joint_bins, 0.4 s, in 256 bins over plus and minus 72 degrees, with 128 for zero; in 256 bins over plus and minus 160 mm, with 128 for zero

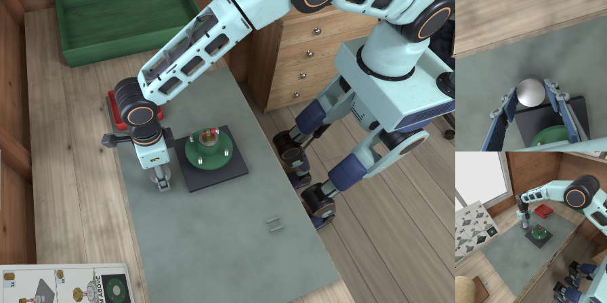R joints -4 61 -2 64 2 55 2, 668 37 53, 0 0 -100, 0 -100 0, 55. Torso joints 364. Base. Camera 651 424 748, -21 -48 -85, -93 35 3

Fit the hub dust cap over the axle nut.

128 115 128 129 128 140 128 82 128 128 128 128
